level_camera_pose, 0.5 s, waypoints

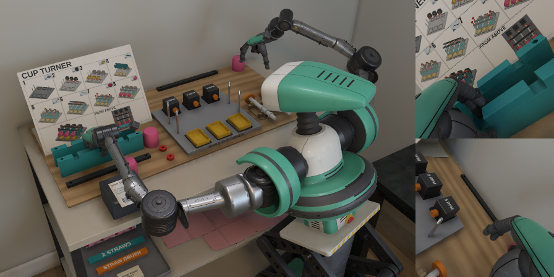R 176 872 1630, -1 100 0, -83 -1 56, 95, tips 14 -8 124, 24 102 125, 7 102 126, -10 40 66, -21 40 59. L -371 1006 1254, -11 98 18, 51 21 -84, 16, tips 15 -31 124, 24 -62 125, 6 -62 125, -10 -40 63, -21 -39 57. Base. Camera 1064, 0 61 80, 100 1 0
R544718657499600500417499556095t500500500i500500500m500500500r500500500l500500500 L407751564489598518551521416016t500500500i500500500m500500500r500500500l500500500 B500500500

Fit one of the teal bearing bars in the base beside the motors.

R544718658499600500417499556095l500500499 L408731564489598518551521416001t501486496i499507498m500507497r500500495l500499496
